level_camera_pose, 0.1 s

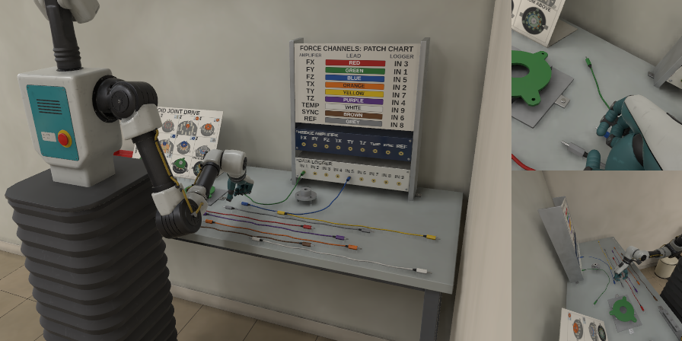R -112 693 1504, -25 96 10, 38 0 92, 10, tips 18 29 106, 18 65 108, 7 43 75, -10 40 66, -22 39 60. Base. Camera 736, -2 36 93, 100 5 0
R472673626475596510538500592010t500500500i500500500m500500500r500500500l500500500 B500500500

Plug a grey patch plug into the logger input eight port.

R472677626476596510539500592011l500500501
